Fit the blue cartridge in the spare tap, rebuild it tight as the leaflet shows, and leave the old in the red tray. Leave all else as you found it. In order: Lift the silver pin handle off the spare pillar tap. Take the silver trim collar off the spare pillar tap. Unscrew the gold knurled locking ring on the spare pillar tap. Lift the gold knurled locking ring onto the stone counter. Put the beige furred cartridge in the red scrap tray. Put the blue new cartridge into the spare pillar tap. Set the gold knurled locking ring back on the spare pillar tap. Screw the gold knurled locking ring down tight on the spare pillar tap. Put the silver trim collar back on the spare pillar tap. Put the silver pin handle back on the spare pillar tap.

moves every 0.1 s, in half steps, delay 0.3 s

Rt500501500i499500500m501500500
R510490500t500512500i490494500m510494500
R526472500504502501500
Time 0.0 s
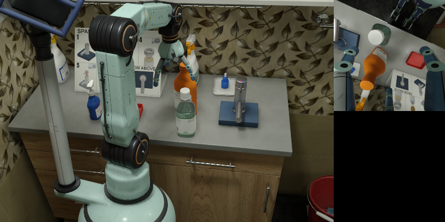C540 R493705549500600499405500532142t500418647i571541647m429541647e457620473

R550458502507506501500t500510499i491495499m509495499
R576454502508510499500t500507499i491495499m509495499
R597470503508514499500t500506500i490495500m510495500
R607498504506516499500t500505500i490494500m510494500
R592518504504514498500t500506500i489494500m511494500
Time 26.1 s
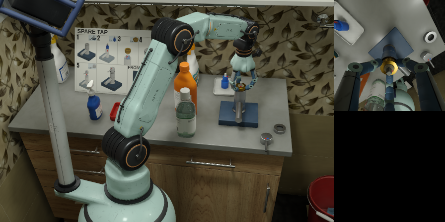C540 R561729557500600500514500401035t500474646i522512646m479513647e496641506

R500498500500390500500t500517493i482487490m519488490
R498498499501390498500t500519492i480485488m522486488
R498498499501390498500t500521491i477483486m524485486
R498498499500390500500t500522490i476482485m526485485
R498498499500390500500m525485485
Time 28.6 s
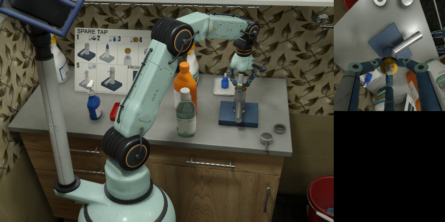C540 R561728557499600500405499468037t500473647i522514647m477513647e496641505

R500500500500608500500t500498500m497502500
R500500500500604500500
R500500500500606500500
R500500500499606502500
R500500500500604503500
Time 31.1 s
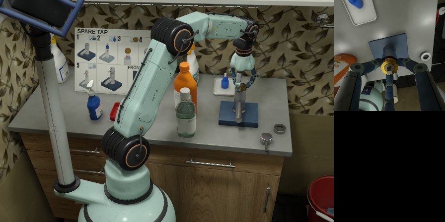C540 R561728557500600500565500424036t500474648i522514649m478512649e495641505

R500498500501388498500
R500498500501392498500
R500498500498390499500i475483484
R500498500498388499500
R500498500500388500500
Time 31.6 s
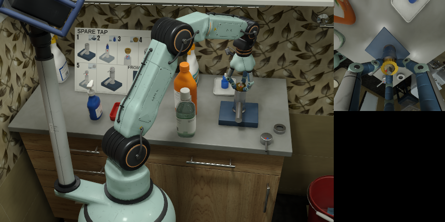C540 R561728557500600500599500517033t500476647i521514647m478512647e495641505

R500498500500390500500
R500498500501390498500
R500498500501390498500
R500498500500392500500
R500498500500392500500
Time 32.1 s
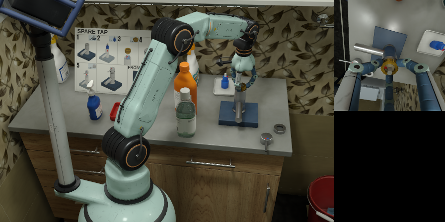C540 R561728557500600500534500594033t500475647i521513647m478512647e495641505

R500498500500390500500
R498498499501390498500i475482484m527486485
R498498499501390498500
R498498499498390499500
R498498499498392499500
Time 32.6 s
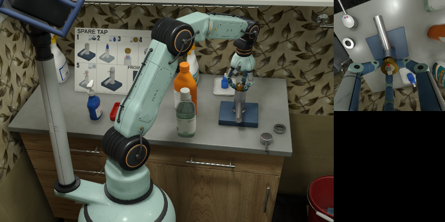C540 R561728557500600500436500577033t500476647i521513647m478512647e496641505

R498498499500390500500t500511496i487490494m515493494
R498498499500390500500t500501500i499500500m500500501
R498498499500414500500t500498500i502501500m498501500
R500500500500460500500t500496500i503502500m497502500
Rt500494499i506503499m495504499
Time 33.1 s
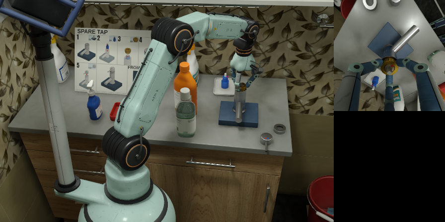C540 R561728558500600500401500484034t500475647i521513647m478512647e495641505

R500500500t500494499m495504499
R500500500500500500500t500497500i504501500m497503500
Rm499501500
R500500500500522500500
R500500500500564500500
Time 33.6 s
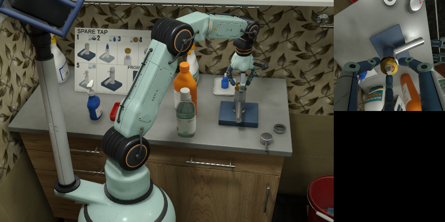C540 R561728557500600500410500457049t500467646i527517646m472516647e496641506

R500500500500594500500
R500500500500602500500
R500500500500600500500
R500500500500600500500
R500500500502600501500
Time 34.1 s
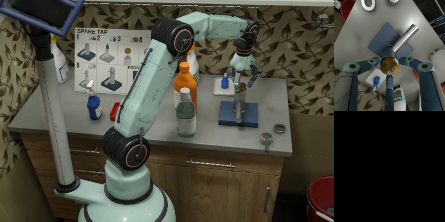C540 R561728557500600500400500507050t500467647i528517647m472517647e495641505

R500500500502602501500
R500500500500604500500
R500500500499602502500
R500500500499600502500
R500500500500602500500
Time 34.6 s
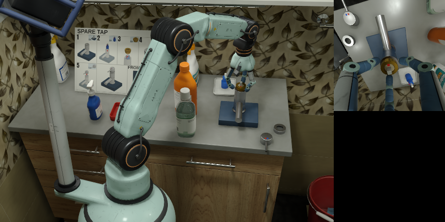C540 R561728557500600501449500586050t500467647i528517647m472517647e495640505

R500500500500602500500
R500500500502602501500
R500500500502600501500
R500500500500602500500
R500500500500600500500
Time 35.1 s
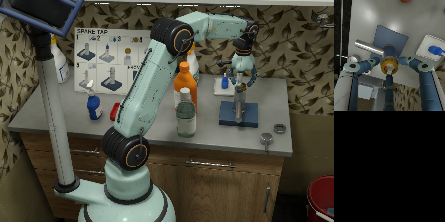C540 R561728557500600500542500591050t500467647i528517647m472517647e495641505

R500500500500600500500
R500500500500602500500
R500500500502604501500
R500500500502602501500
R500500500500600500500
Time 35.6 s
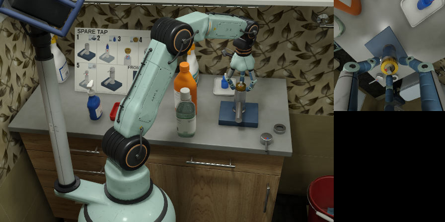C540 R561728557501600500599500517050t500467647i528517647m472517647e495641505

R500500500499588502500t500512500i489494500m511494500
R500500500500564500500
R500500500500514500500t500513500i489493500m511493500
R500500500500448500500t500505498i495497498m505497498
R501500498500408500500t500513493i484490491m515491491
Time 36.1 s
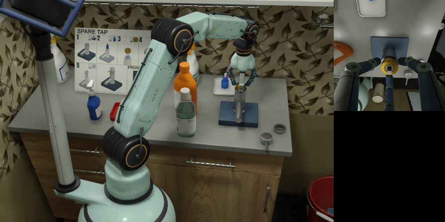C540 R561728557500600500575500434039t500473647i524514647m476514647e495641505

R501500498500396500500t500521489i475484484m525486484
R500500500500394500500t500523488i473483483m527485483
R500498500501394498500
R500496500501394498500i474484484
R500496500500394500500
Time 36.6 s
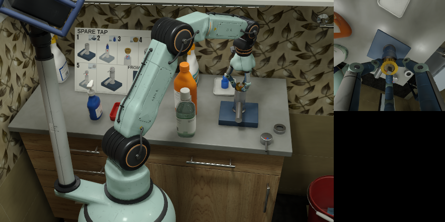C540 R561728557500600500599500489033t500475647i521513647m479512647e495641505

R500496500498394499500
R500496500498394499500
R500496500500394500500
R500496500500394500500
R500496500501396498500
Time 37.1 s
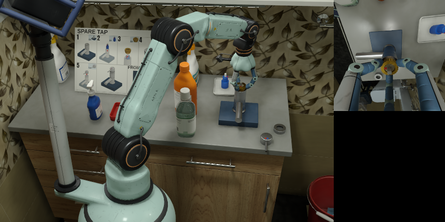C540 R561728557500600500562500578033t500476646i521513647m479512647e495641505

R500496500501396498500i475482483
R500496500500394500500
R500496500498392499500
R498496499500394500500
R498494499500394500500
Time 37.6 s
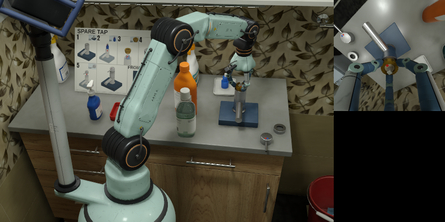C540 R561728557500600500467500594033t500476646i521513647m479512647e495640505

R498494499501396498500
R498494499501394498500
R498494499500392500500
R498494499500396500500
R498494499501420498500
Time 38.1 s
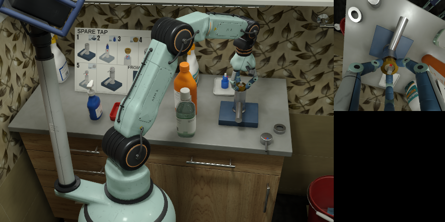C540 R561728557500600500403500522033t500476647i521513647m479512647e495641505

R500498500500462500500
hold
hold
hold
R498484499t500522490i473484484m524484485
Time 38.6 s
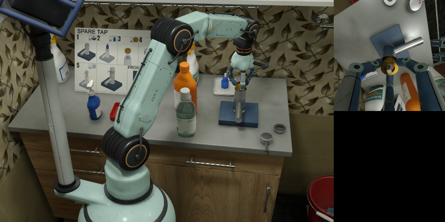C540 R561727557499600500410499456033t500476646i522512647m480513646e495641505

R498470499501500498500
R498472499502500494500
R497480498503500493500
R497480498508500486500
R495480496509500482500
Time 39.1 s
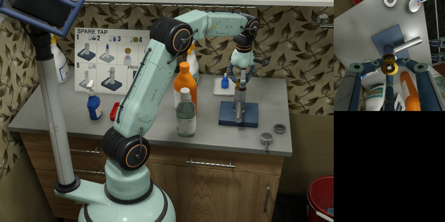C540 R561723557501600501410501456033t500476646i522512647m479513646e495640505

R494484498508500483500
R496490499507500488500
hold
R498498499
hold
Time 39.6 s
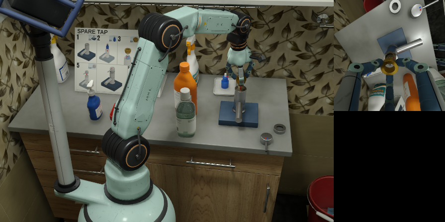C540 R560719557514599507411516457033t500476647i522512647m479513646e487634500

hold
R511498499500502500500
R524498496499504502500
R537502496499504504500
R545510495501506506500
R557526492499510507500
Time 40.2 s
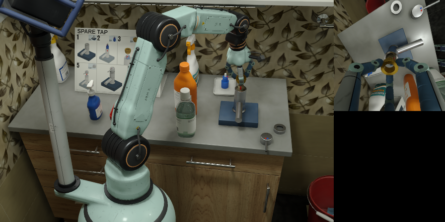C540 R560718557515598508411517458033t500476647i522512647m479513646e486633499

R565542493497512507500
R568558495497512507500
R568572495497512507500
R565578493497512507500
R562578493498510506500
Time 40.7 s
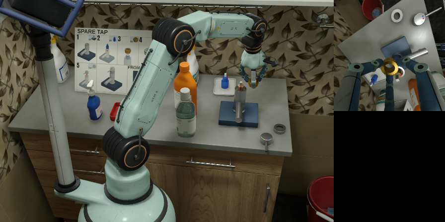C540 R574723555510599506407511464033t500476647i522512647m479513646e498641503

R559584493496510505500i473485483m524483485
R555584495496510505500
R544582497498510503500
R534576496499506502500
R518558499499502502500
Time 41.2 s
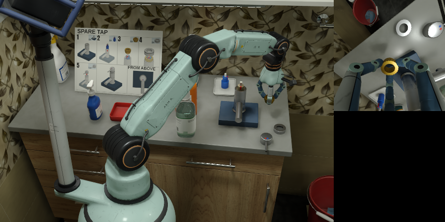C540 R591745553503600502403503474033t500476647i522512647m479512646e517661509

R506538499500502500500t500517493i480487490m519488490
R500520500t500506498i493495497m507496497
R499504502t500499500i501500500m499500500
Rt500497500i502501500m498501500
Rt500495500i504502500m496502500
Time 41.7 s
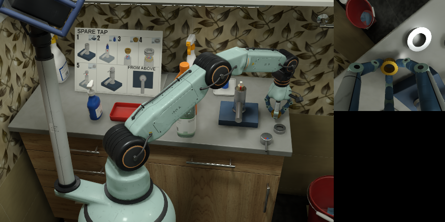C540 R599763552499600500402499479033t500475647i521513646m478512646e526677511

R500502500t500492500i507504500m493504500
Ri507504500m494504500
Rt500497500i504502500
R500498500i501500500m499501500
R500488500
